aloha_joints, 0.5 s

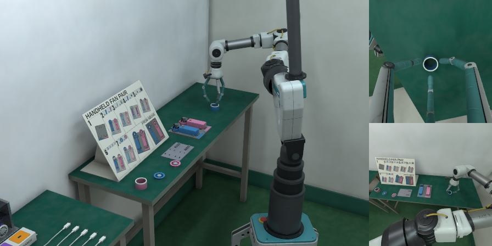R joints 76 114 -77 109 -84 80 -106, 299 -567 53, 0 0 -100, 20 -98 0, 55, tips 0 -34 200, 30 17 199, -29 17 199. Torso joints 243. Base. Camera 551 1823 1097, -3 -90 -44, -100 3 0
[1.323, 1.990, -1.346, 1.897, -1.469, 1.397, -1.852, 0.32, 0.000, -0.034, 0.200, 0.030, 0.017, 0.199, -0.029, 0.017, 0.199, 0.243, 0.000, 0.000, 0.000]

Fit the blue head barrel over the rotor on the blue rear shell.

[1.314, 1.983, -1.375, 1.896, -1.480, 1.360, -1.850, 0.32, 0.000, -0.034, 0.199, 0.030, 0.017, 0.199, -0.029, 0.017, 0.199, 0.244, 0.000, 0.000, 0.000]
